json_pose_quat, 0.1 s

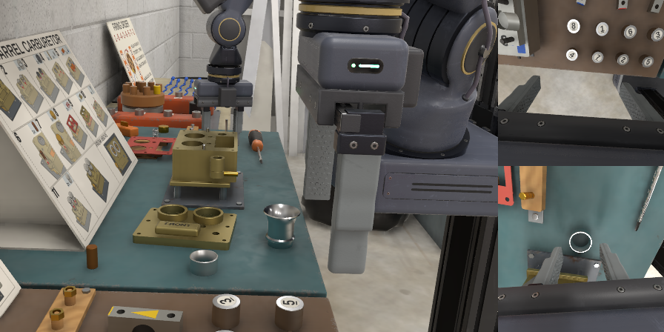R 347 -162 842, 1 -1 -100, -97 -25 0, 51. L 260 587 989, 0 0 -100, 0 -100 0, 110. Base. Camera 331 936 1128, -4 -95 -30, -100 3 5
{"right": {"position": [0.347, -0.162, 0.842], "rotation": [0.000, 0.791, -0.612, 0.005], "gripper": 0.051}, "left": {"position": [0.260, 0.587, 0.989], "rotation": [0.000, 1.000, 0.000, -0.001], "gripper": 0.110}, "base": [0.000, 0.000, 0.000]}

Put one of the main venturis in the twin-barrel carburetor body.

{"right": {"position": [0.347, -0.162, 0.830], "rotation": [0.000, 0.792, -0.611, 0.004]}, "left": {"position": [0.260, 0.587, 0.988]}}
